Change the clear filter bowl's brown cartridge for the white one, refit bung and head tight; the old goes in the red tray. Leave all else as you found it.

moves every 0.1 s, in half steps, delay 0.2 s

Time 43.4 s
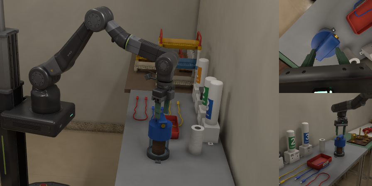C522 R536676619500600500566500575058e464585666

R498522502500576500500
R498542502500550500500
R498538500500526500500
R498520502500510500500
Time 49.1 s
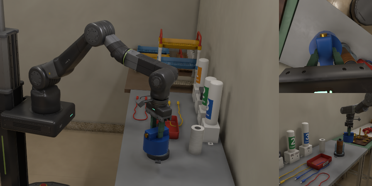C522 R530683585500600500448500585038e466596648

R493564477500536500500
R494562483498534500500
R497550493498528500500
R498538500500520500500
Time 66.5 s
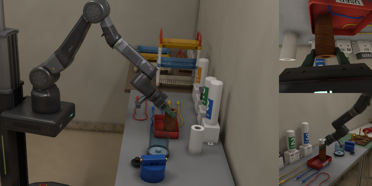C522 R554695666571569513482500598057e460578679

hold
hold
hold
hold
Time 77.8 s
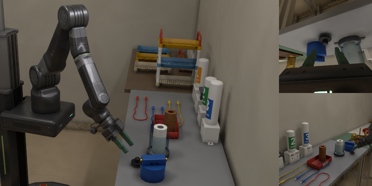C522 R504707600568569477533500595054e439579643

R543540486
R534534491
R521520495
R508508499
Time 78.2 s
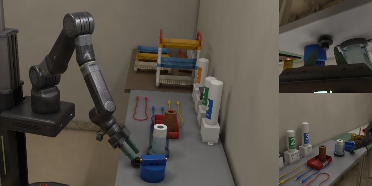C522 R512715597568569477533500595048e446587638

hold
hold
R498496502500500500460
R498496502500500500460
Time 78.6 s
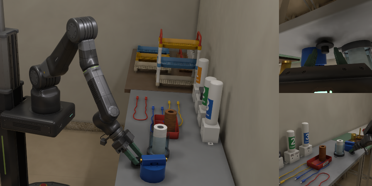C522 R515718596568569477533500595048e449590636

R500498502500500500460
hold
R498498502498500500460
R498498502498500500479
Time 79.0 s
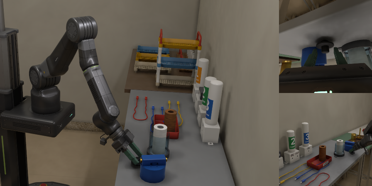C522 R515718596568569477533499595042e449590636

hold
hold
hold
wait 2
R500480502
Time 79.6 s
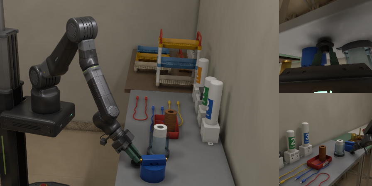C522 R515718596568569476533500595020e449590636

R499458504500498500500
R504434511500496500500
R512418516500494500500
R521410521500492500500
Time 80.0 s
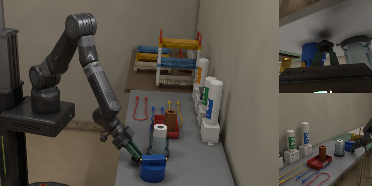C522 R515712596569569477532500595020e447587639

R528410529500490500500
R533412533500492500500
R539414538500492500500
R542420545500492500500
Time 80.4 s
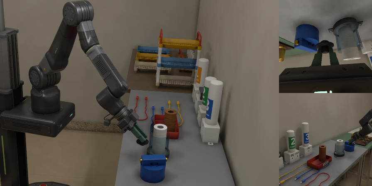C522 R521693601570569482525500597020e443577652

R545426547500492500500
R549440550500492500500
R547460548500492500500
R539490538500494498500
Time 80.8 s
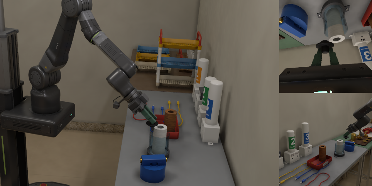C522 R530676610571570486519500598020e440570664

R526516528500494498500
R514530516
R505530507500498500500
R500518502
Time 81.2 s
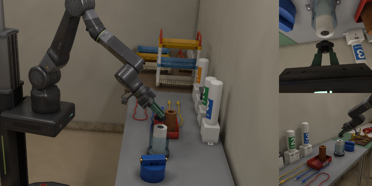C522 R538676618571569490515500599020e443570668

R498504502
hold
hold
hold
hold
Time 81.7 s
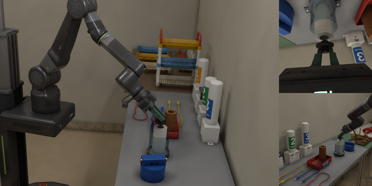C522 R539679618571569490514499599020e445572666

R498500500
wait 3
R498506502
R498514502
R498518502
